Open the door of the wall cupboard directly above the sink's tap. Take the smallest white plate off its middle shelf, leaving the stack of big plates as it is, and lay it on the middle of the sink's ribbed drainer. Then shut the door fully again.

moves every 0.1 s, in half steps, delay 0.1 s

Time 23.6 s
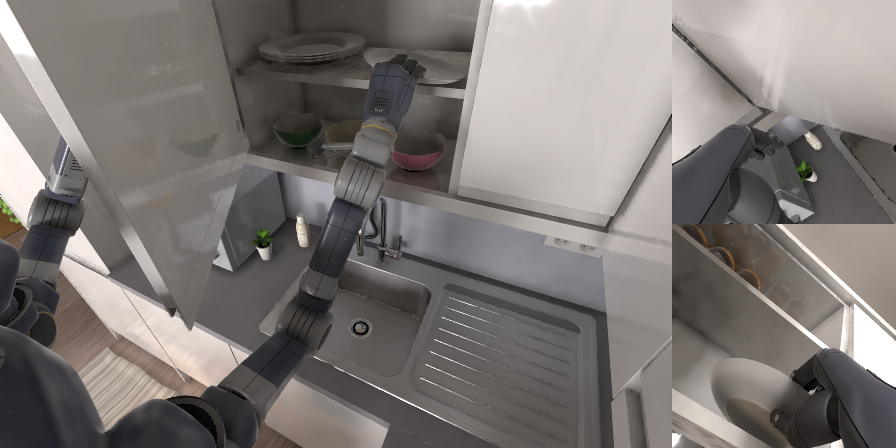C539 R524544414547506588503400505000t516539623i519552624m505550623r488548621l473554609e474636346 L405595432507600501450504413096t515512623i521394624m504394625r487393622l472396602e335602402

R456488425e471512508
R455496415e478520502
R456504410502502499500e479520499
R464510416500504500500e481520499
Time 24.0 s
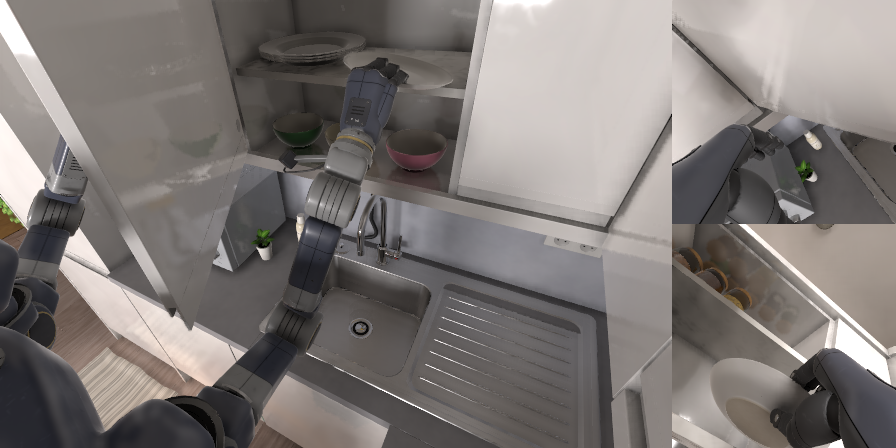C539 R514542398548505588503400505000t516539623i519552624m505550623r488549621l473554609e469638347 L404595432508600501450504413096t515512623i521394624m504394625r487393622l472396602e335602402

R471512427500504500500e485520498
R477518436498506501500e485520498
R482524439498508501500t503531484e486520495
R484528440497508503500e484522496
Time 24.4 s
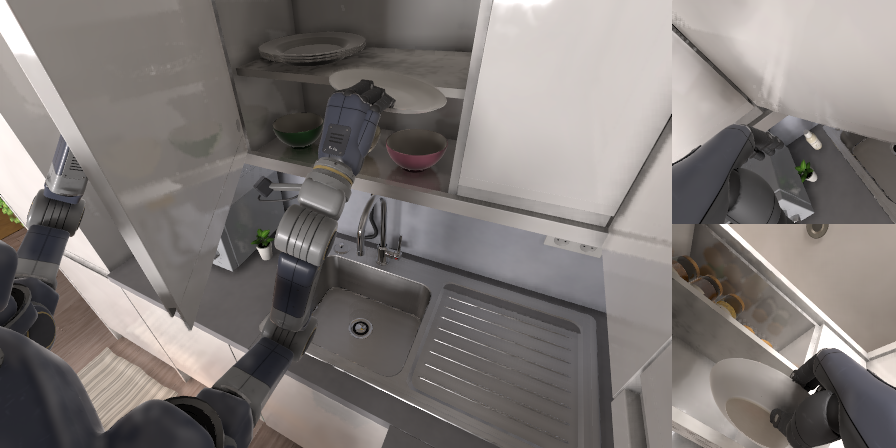C539 R507546383552507585504400506000t516539623i519552624m505550623r488549621l473554609e466642347 L404595432507600500450504413096t515512623i521394624m504394625r487393622l472396602e335602402

R487532441497510503500e486522493
R492524453498508501500e486520495
R496514468498506501500e487514499
R498506484e491508498
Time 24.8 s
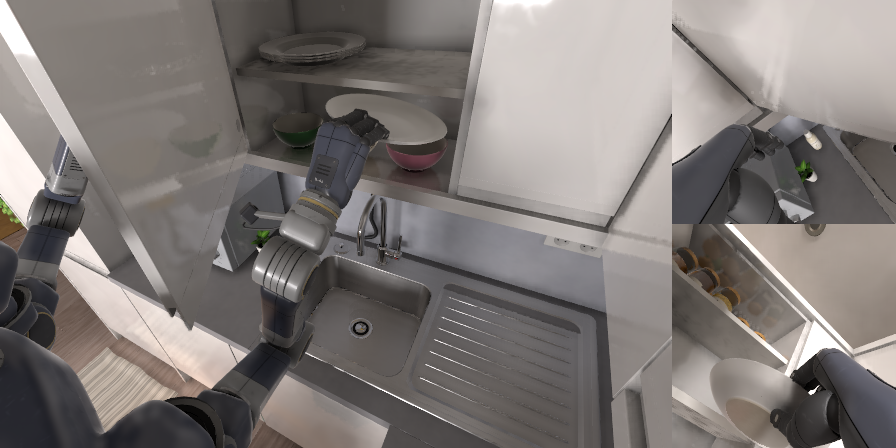C539 R505552373556510582506400508000t516539623i519552624m505550623r488549621l473554609e464646346 L404595432507600501450504413096t515512623i521394624m504394625r487393622l472396602e335602402

hold
R501498496
hold
hold
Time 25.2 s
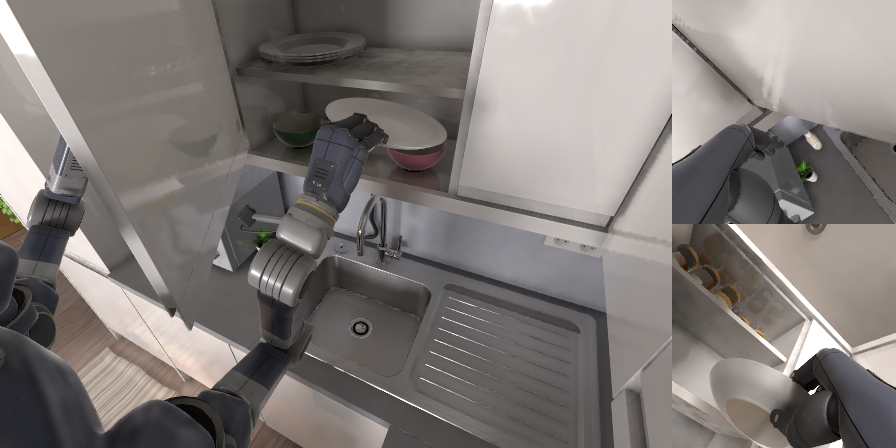C539 R505553372557511581506401509000t516539623i519552624m505550623r488549621l473554609e464646346 L404595432507600501450504413096t515512623i521394624m504394625r487393622l472396602e335602402

hold
hold
R500498492
hold
R500498494
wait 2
R500502494 L500504494
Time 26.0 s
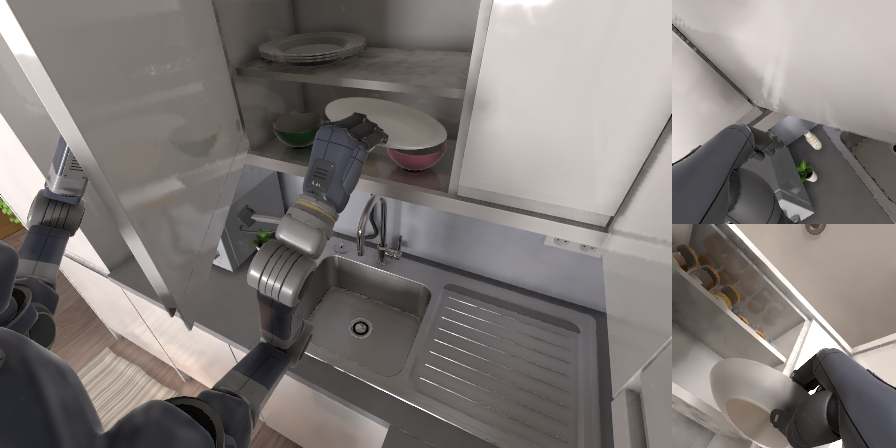C539 R505553372557511581506401509000t516539623i519552624m505550623r488549621l473554609e464645346 L404595432508600501450504413096t515512623i521394624m504394625r487393622l472396602e335602402

R500516494t502531484i500481490r500499500e495526497 L500516494e500522500
R500534494e496542499 L501532496e500538500
R503546495e493554498 L501546496e500550500
R503548495r501497499e493558496 L501550496e499554502
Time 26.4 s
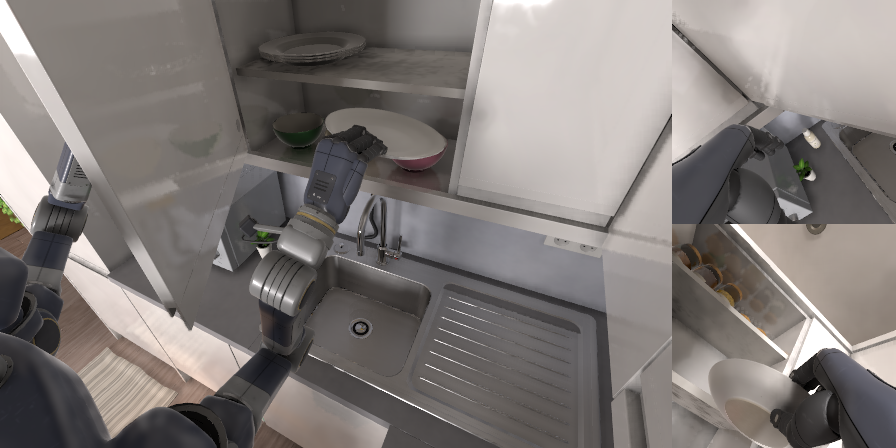C539 R504558371557511581506401509000t516539623i520552624m505550623r487549622l473555609e464650346 L404601432508600501450504413096t515512623i521394624m504394625r487393622l472396602e335606402

R501546496e493556496 L501548496e499554502
R500538494e494546500 L501538496e501546502
R500524494e497532503 L500522494e502532499
L500506494
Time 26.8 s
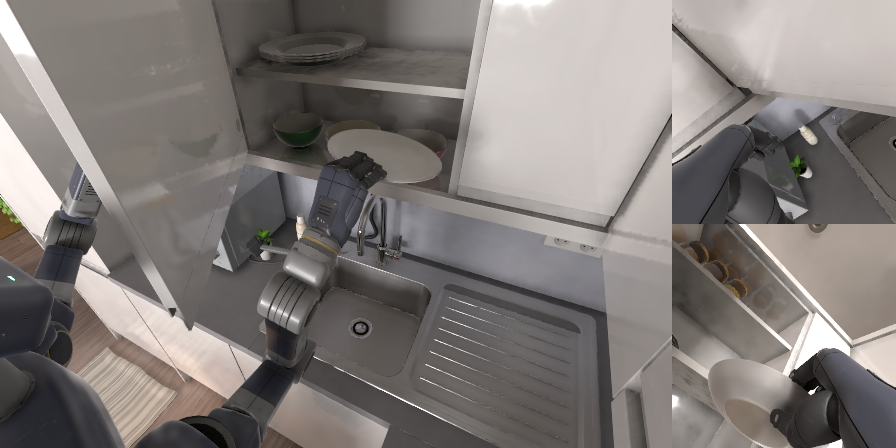C539 R505567372557511581506401509000t516539623i520552624m505550623r488549622l473555609e464660345 L405610432508600501450504413096t515512623i521394624m504394625r487393622l472396602e335616402

hold
hold
R500500494
hold
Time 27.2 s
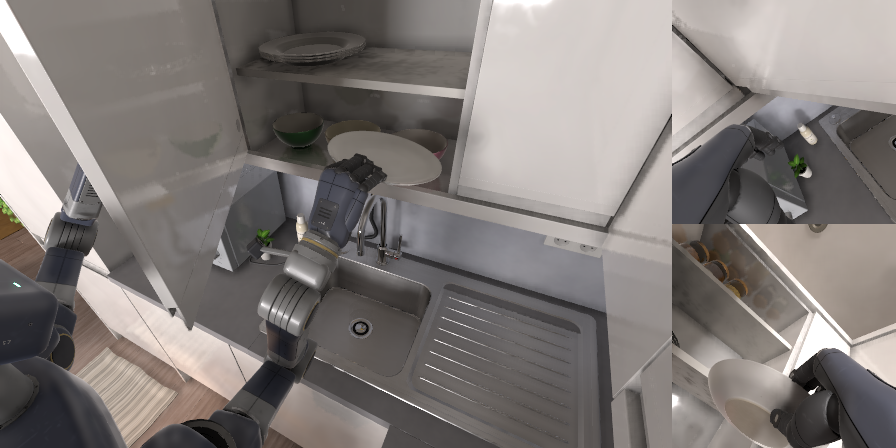C539 R505568372557511581506401509000t516539623i520552624m505550623r488549622l473555609e464661346 L405611432508600501450504413096t515512623i521394624m504394625r487393622l472396602e335617402

R505504495
R511516493502504499500
R522534488500510500500
R537560484498516501500
R551584483499520502500t501531484i499482491m500495497l501499500
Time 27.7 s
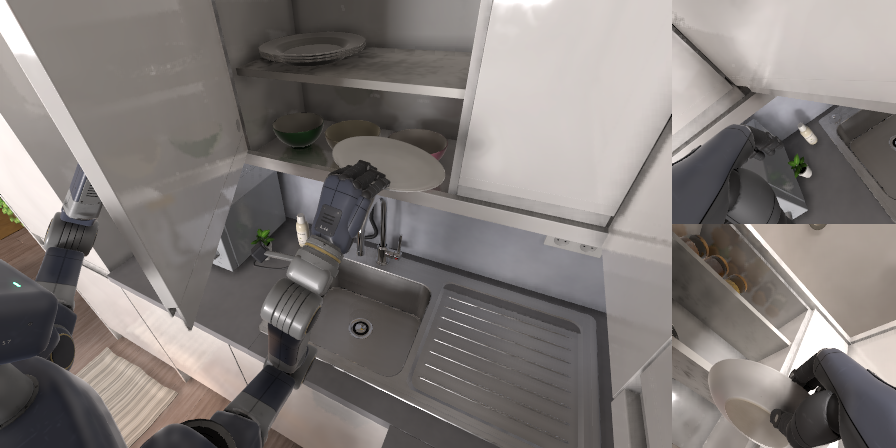C539 R506571371559511580506401508000t516539623i520552624m505550623r488549622l473555609e464665344 L404611432508600501450504413096t515512623i521394624m504394625r487393622l472396602e335617402

R558596485499522504500
R561598486497522503500
R562600490497520503500
R564600494497516505500
